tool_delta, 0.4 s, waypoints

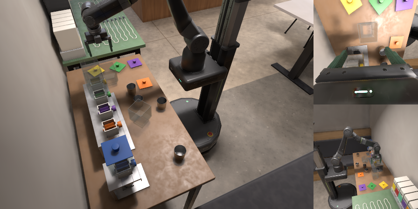R -325 648 956, 2 100 0, 93 -2 37, 108. Base. Camera 912, -1 76 65, 100 1 0

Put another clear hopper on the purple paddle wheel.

R525514623501500501500 B500500500
